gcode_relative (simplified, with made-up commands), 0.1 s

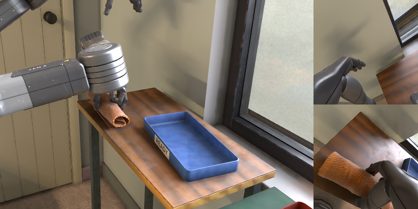R 481 28 30, -29 -1 -96, 96 4 -29, 52, tips 15 15 125, 24 81 126, 6 82 126, -10 40 66, -21 39 59. L 569 107 326, 2 0 -100, -99 -13 -2, 96, tips 15 12 123, 21 -106 124, 4 -106 125, -13 -107 122, -28 -104 102. Camera 139 -1012 534, 41 81 -41, 90 -43 4

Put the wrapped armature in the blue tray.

T1 G91 G1 X0.0 Y0.0 Z0.0 A0.0 B0.0 C0.0 S35.8
T1 M100 (thumb) -0.1 1.3 0.0
T1 M100 (index) 0.1 4.8 0.1
T1 M100 (middle) 0.1 9.9 -0.8
